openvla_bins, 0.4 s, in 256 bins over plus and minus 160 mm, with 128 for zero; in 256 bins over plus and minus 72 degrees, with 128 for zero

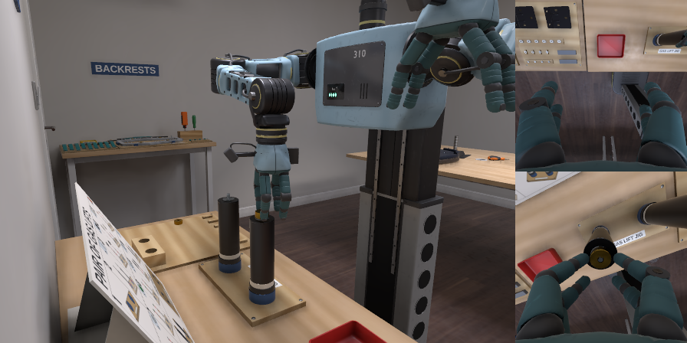R 27 75 684, 0 98 21, -15 -21 97, 32, tips 18 -24 131, 19 24 131, -19 24 131, -19 -24 131. L 242 -92 438, 1 98 21, -51 -18 84, 112, tips 19 66 131, 19 -66 131, -19 -66 131, -19 66 131. Base. Camera 416, 0 -98 -21

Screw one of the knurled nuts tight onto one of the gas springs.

128 128 128 128 128 128 36 128 132 128 128 125 128 128 124 128 128 131 128 128 128 128 128 128 128 255 128 128 128 128 128 128 128 128 128 128 128 128 128 128 128
